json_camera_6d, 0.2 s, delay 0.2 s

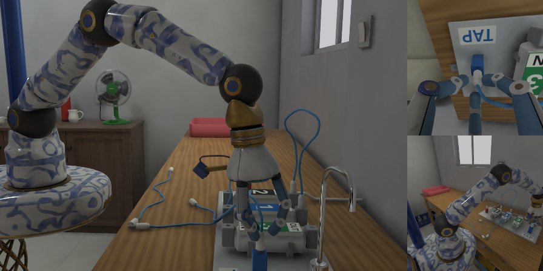R 100 163 638, 14 99 8, 61 -15 78, 24, tips 0 -20 147, 18 10 146, -17 10 147. Base. Camera 384, -1 -98 -17
{"arm": {"position": [0.100, 0.163, 0.638], "rotation": [-0.779, 0.064, 0.624, 0.611, -0.152, 0.777], "gripper": 0.024, "thumb": [0.000, -0.020, 0.147], "index": [0.018, 0.010, 0.146], "middle": [-0.017, 0.010, 0.147]}, "base": [0.000, 0.000, 0.000]}

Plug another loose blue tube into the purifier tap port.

{"arm": {"position": [0.093, 0.161, 0.643], "rotation": [-0.779, 0.064, 0.624, 0.611, -0.152, 0.777], "gripper": 0.007, "thumb": [0.000, -0.011, 0.147], "index": [0.010, 0.006, 0.147], "middle": [-0.010, 0.006, 0.147]}, "base": [0.000, 0.000, 0.000]}
